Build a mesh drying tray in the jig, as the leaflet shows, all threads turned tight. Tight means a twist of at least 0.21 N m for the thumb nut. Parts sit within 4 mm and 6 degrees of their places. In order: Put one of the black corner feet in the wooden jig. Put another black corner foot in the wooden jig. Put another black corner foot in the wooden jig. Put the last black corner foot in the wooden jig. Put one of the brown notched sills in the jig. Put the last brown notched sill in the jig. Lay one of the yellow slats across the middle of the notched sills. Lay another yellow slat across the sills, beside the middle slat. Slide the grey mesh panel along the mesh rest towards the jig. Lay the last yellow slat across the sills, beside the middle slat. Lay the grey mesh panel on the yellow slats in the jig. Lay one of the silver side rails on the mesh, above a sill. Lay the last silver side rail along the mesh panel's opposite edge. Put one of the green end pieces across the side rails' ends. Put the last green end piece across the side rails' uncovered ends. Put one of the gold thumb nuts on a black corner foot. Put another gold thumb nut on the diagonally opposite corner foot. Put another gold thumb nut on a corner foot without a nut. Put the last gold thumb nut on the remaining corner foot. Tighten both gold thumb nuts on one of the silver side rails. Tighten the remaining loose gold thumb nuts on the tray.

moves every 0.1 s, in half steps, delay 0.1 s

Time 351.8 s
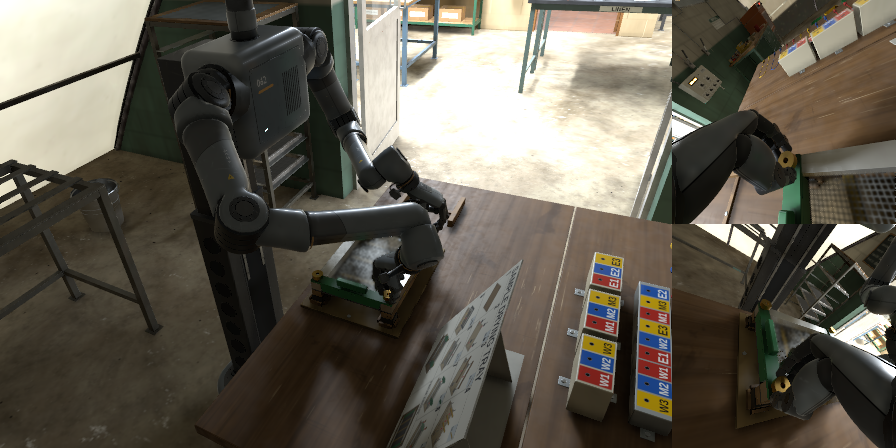C535 R515694462501600500453500588019t517527623i525564624m506563625r487540562e447617429 L549693527500600500400500502019t516471623i525434625m506437624r487460562e492649612

Rt502527491i499487496m500488495r500501497 Lr500499497
Rt503529489i499485495m500487494 Lt505475491i499514496m500510496
Rt503531488m500486493r500501498 Lt505471489i499516495m500512495
Rt503530489r500501498 Lt506469487i499517494m500513494r500499499
R501500502500514500500t503529489m500487494 L500498500500512500500
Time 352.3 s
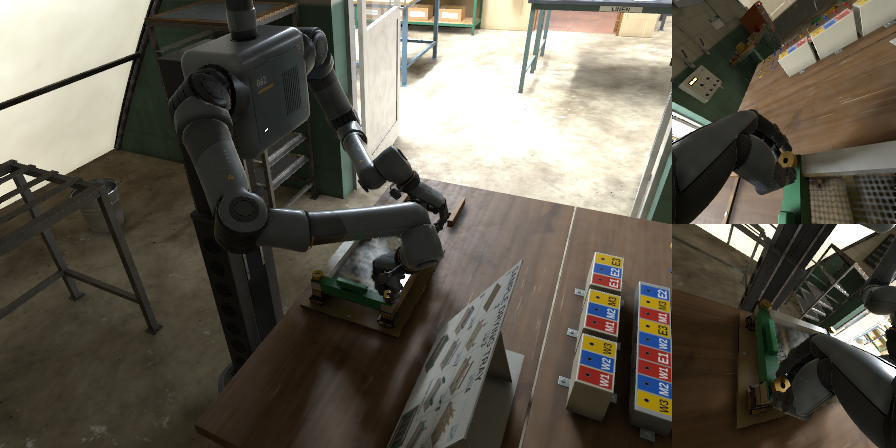C535 R515694462501600500453500588019t517528623i525563625m506562624r487542558e447617429 L549693526500600500400500502019t516471623i525435625m506437624r487459557e492649612

R501500502500552500500 L500498500500550500500r500499499e525468550
R500500500502588499500t503527490i499487495m500488495r500501500 L502498499500586500500t505471488r500499499
R500500500502604499500t502523493i499489496m500490496r500501500 L501498502500600500500
R500500500502604499500t502521494i499490497m500491497e409492478 L501498502498602501500t503471489m500511495e567414568
R499500498500602500500t503524492i499489496m500489495 L500500500499600503500
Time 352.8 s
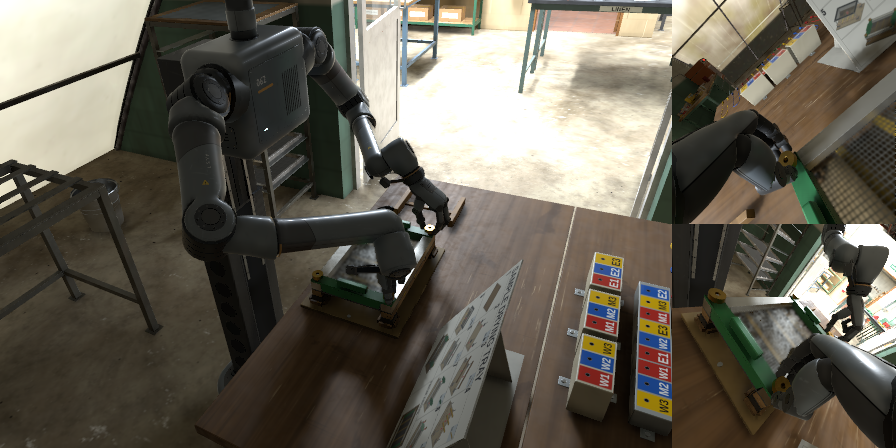C535 R515694462500600500518500598019t516527623i525563624m506562625r486543557e434617425 L549693526501600501421500561018t518470623i525434625m506437624r486457556e499639625

R499502498500600500500t504526491i499488496m500488495e419502498 L500500500499596503500
R499502498501594497500e418532518 L498500501499592503500t503473489
R499500498501590497500t505527490i499487495m500487494 L499500503499586503500i499516495
R499500498502586499500e433568555 L500500504499582503500t502473490
R500502500500582500500 L502500504501578502500t502472489
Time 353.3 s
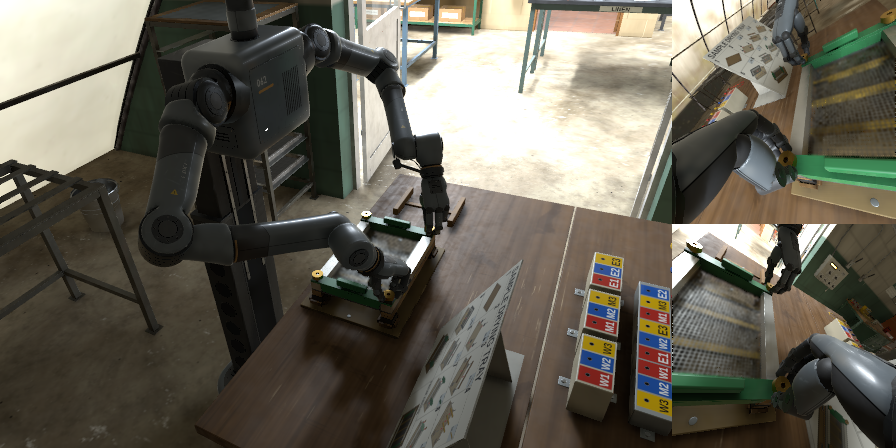C535 R515694462500600501588500548019t516528623i525563624m506563625r486543556e412622427 L549693526501600500495500600018t518470623i525434625m506437624r486457556e522613630

R497500499497584499500t505528490i499486495 L502500504501580502500
R497500499497594499500m500486494 L499498503501590502500
R496502497498604501500i499485495 L499498503501598502500
R496502497498606501500 L499498503499600503500
R497502499498606501500t503520494i499490497m500490496e535562617 L499498503502602504500t502481494i499512497m500508497
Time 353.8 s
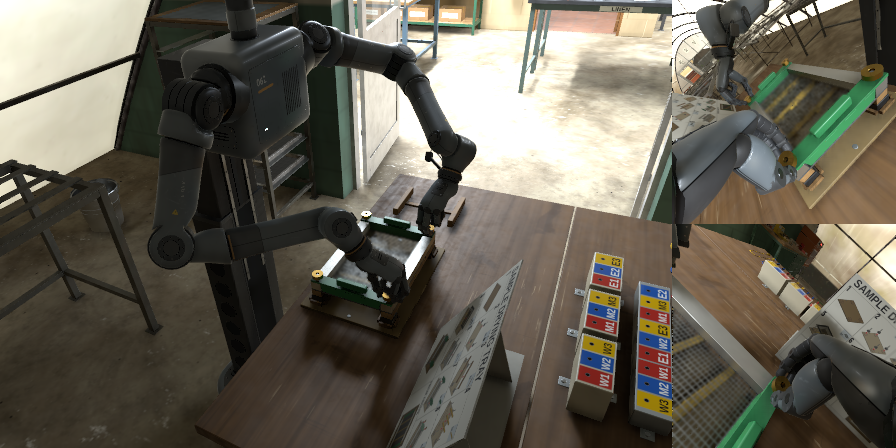C535 R515694462501600501593500464018t517528623i525564624m506563625r486543556e402644452 L549693526501600500570499571018t517470623i525434625m506437624r486457556e534606616

R497502499499606503500t500506499i500497499m500497499 L499498503503602501500t501494499i500503499m500503499
R496502500499588503500t500499500i500501500m500501500 L499498503503582501500t501501500i500499500m500500499
R496502500498510501500t500499500m500502500 L499498503502508499500t501501500i500499500m500499500
R498502501496434502500t500499500i500502500m500502500e458476434 L499498503502436499500t500502500i500498500m500499500e489492554
R496500502496400502500t500499500i500502500m500503500 L496498502500404500500t500502500i500498500m500499500
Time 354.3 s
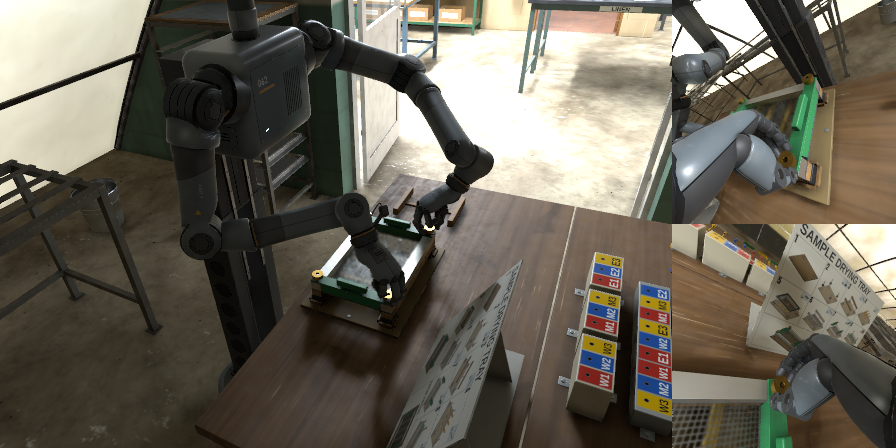C535 R515694462501600501564500423023t517525624i525565625m506564625r486543556e410655474 L549693526501600500595499530023t518472623i525432625m506434625r486457556e538610600

R498498501500392500500t500497500i500504500m500504500 L497500499499396498500t500503499i500496499m500498499
R501498502500392500500t500498500e479428375 L500500500499396498500t500503500i500498500e473478582
R503498501500394500500 L503502501499398498500t500502500
R501500502500404500500i500499500m500502500r500498504 L500502500497408499500e469490560
R500498500502412499500i500499500r500497506 L496498497497416499500e455524553
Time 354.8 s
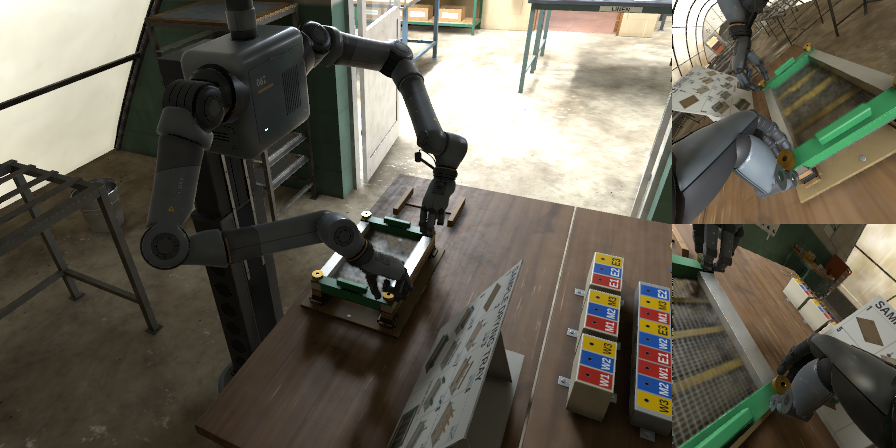C535 R515694462500600499600500500029t517523624i526570625m506568625r486543556e403638443 L550693527501600502541498591029t517476623i526429625m506431624r486457556e532605620

R500498500502416499500t500501500r500498507 L496496497497420499500
R499498498500416500500i500501500r500499506e563424438 L496498497496420500500r500500501
R499500498499416503500 L496498495495418498500r500501505
R499500498499408503500 L498498496496410497500i500501499r500503506
R500496500501400502500r500500501 L501496497498404496500r500502507
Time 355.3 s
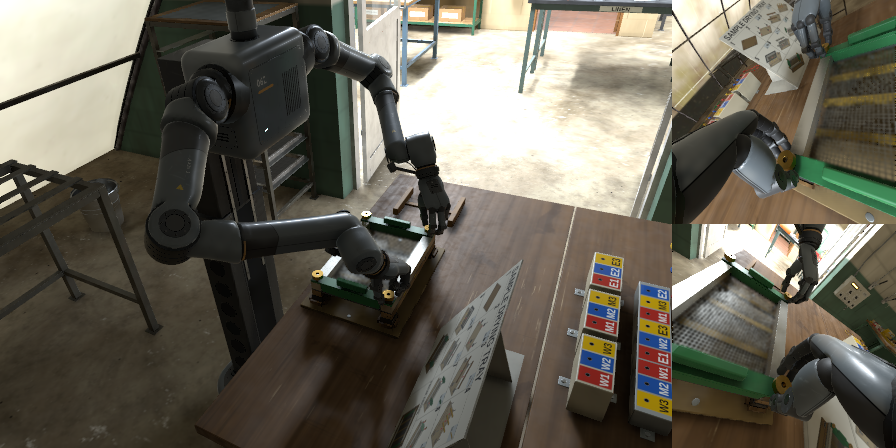C535 R514694462500600499564501577029t517524624i526570625m506570625r487540566e417618424 L549693527500600501459499591029t517476623i526429625m506431624r487458559e517618631

R501496502503396501500r500500501 L499496498499402498500i500501500m500500501r500501505
R501498502503394501500t500502500i500498500m500497500 L498496496499398498500t500499500i500501500m500501500r500500504
R501498502501394502500t500505500i500495500m500494500 L499498498498396496500t500493500i499507500m500504500r500500503
R501498502500398500500 L499498498498402496500t500491500i500505500m500505500
R501498502500432500500t499500500i500495500m500494500 L499498498499436498500t499496500i500504500
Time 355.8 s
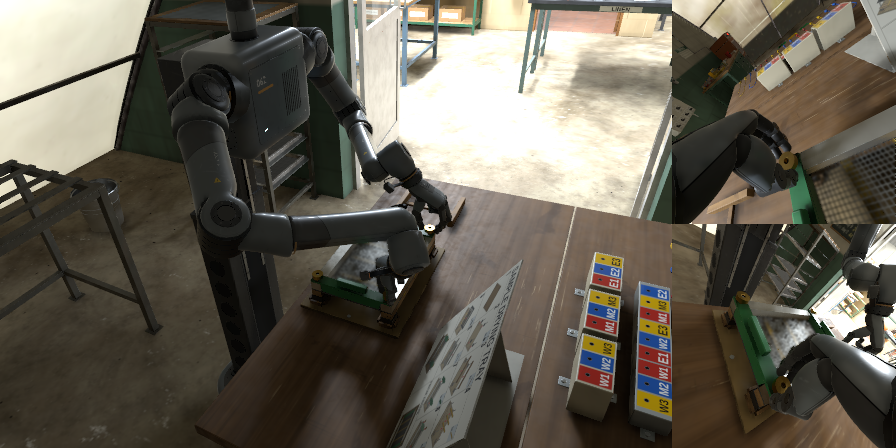C535 R515694462501600500473501596024t517526624i525567625m506566625r487540567e440617426 L549693527500600500402500522023t517473623i525433625m506433624r487460566e497643620

R499498503501472502500t500504499i500498499m500498499 L500498500499474498500t500502500i500499500m500504500
Rt501517495i499492498m500493497r500500498 L500498500t502494498i500504499m500502499
Rt503529490i499488496m500489495r500500497 Lt503481494i499509497m500506497r500500497
Rt503532487i499486495m500487493 Lt503474492i499512496m500508496
Rt503532488i499485495m500486494r500500497 Lt503477493r500500497
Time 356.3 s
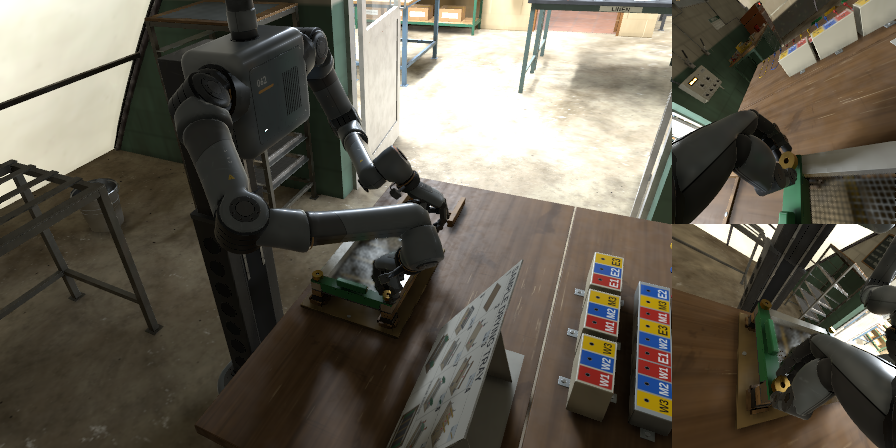C535 R515694462500600500454500589019t517528623i525564624m506563624r487540565e447617429 L549693527500600500400500502020t516472623i525434625m506436624r487460566e492649612

Rr500500497 Lt504473491i499514496m500510496r500500497
Ri499485495m500486494 Lt505471489i499516495m500511495r500500497
R501500502500520500500r500500497 L502498499500520500500t505469488i499517495m500512495r500500497
R501500502500560500500t504530488i499486495m500487494 L502500499500558500500r500500497e527462556
R499500503500592500500t504529489r500501497 L500500500500588500500
